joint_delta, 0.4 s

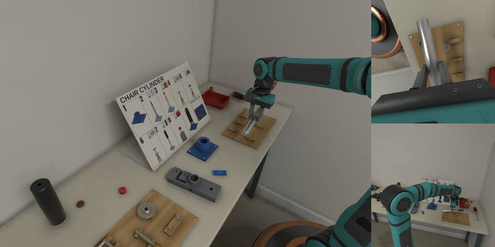R joints 14 -7 116 2 72 58, 551 -115 873, -2 4 -100, 96 29 -1, 27. Base. Camera 94 647 1455, 62 -51 -60, -62 -79 3

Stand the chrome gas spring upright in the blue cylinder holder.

R310471492282488757473 B500500500
